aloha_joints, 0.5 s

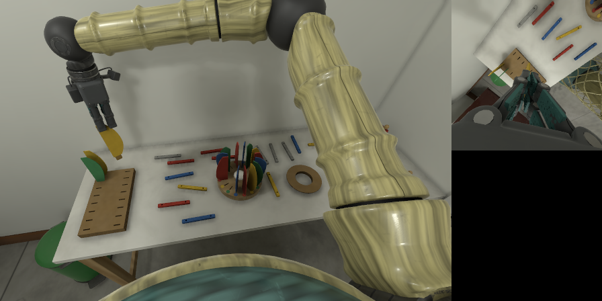R joints 111 11 80 92 -69 -79 -36, 685 200 337, 0 8 -100, -91 -41 -4, 2. Torso joints 660. Base. Camera 128 -21 729, 66 -18 -73, -26 -97 0
[1.938, 0.184, 1.396, 1.606, -1.198, -1.379, -0.631, 0.02, 0.660, 0.000, 0.000, 0.000]

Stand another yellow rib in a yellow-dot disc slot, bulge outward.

[1.888, 0.478, 1.448, 1.778, -1.213, -1.518, -1.357, 0.00, 0.661, 0.000, 0.000, 0.000]
